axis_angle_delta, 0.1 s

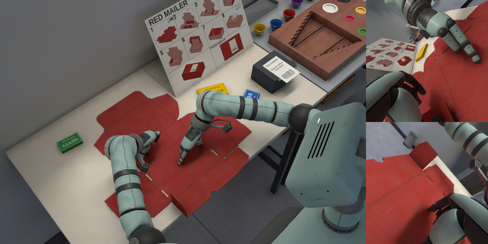R 524 -54 11, 1 1 -100, 3 100 1, 61, tips 12 -12 103, 12 86 105, 5 37 61. L 628 22 22, 9 -16 -98, -23 96 -18, 28, tips 15 -11 91, 13 -65 91, 5 -37 62. Base. Camera 34 432 1116, 44 -41 -80, -69 -72 -1

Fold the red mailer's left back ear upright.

right position: 0.0 -0.1 -1.0; rotation: -0.84 0.49 -0.23 0.6; gripper: 4.5; thumb: 0.0 0.4 0.1; index: 0.1 0.0 0.0; middle: 0.0 0.0 -0.1
left position: 0.1 -0.5 -1.4; rotation: -0.70 -0.09 0.71 0.1; gripper: 2.7; thumb: -0.2 -0.1 0.0; index: 0.0 -0.1 0.0; middle: 0.0 0.0 0.0
base: 0.0 0.0 0.0
